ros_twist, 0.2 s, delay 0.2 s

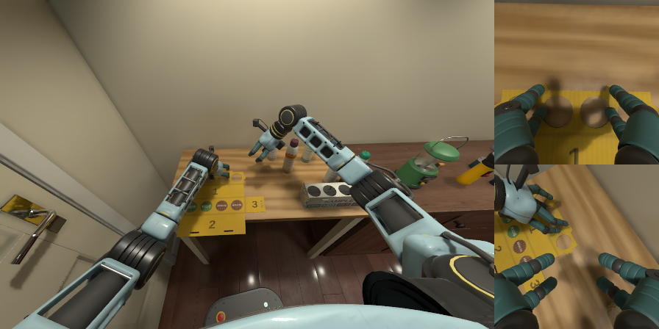R 599 -155 143, 23 44 -87, 79 -61 -9, 54, tips 19 -35 118, 19 35 118, -19 35 118, -19 -35 118. L 627 23 24, 47 -7 -88, -16 -99 0, 90, tips 19 53 131, 19 -53 131, -19 -54 131, -19 52 131. Base. Head -12 48. Camera 131 -17 617, 65 -14 -75, -21 -98 0

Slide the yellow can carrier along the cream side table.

right_twist: {linear: {x: 0.002, y: 0.000, z: -0.001}, angular: {x: 0.00, y: 0.00, z: 0.00}}
right_gripper: {position: 0.054}
right_thumb: {thumb_x: 0.000, thumb_y: 0.000, thumb_z: 0.000}
right_index: {index_x: 0.000, index_y: 0.000, index_z: 0.000}
right_middle: {middle_x: 0.000, middle_y: 0.000, middle_z: 0.000}
right_ring: {ring_x: 0.000, ring_y: 0.000, ring_z: 0.000}
left_twist: {linear: {x: -0.023, y: -0.088, z: 0.025}, angular: {x: -0.01, y: -0.01, z: -0.02}}
left_gripper: {position: 0.090}
left_thumb: {thumb_x: 0.000, thumb_y: 0.000, thumb_z: 0.000}
left_index: {index_x: 0.000, index_y: 0.000, index_z: 0.000}
left_middle: {middle_x: 0.000, middle_y: 0.005, middle_z: -0.002}
left_ring: {ring_x: 0.000, ring_y: 0.005, ring_z: -0.001}
cmd_vel: {linear: {x: 0.000, y: 0.000}, angular: {z: 0.00}}
head: {pan: 0.00, tilt: 0.00}
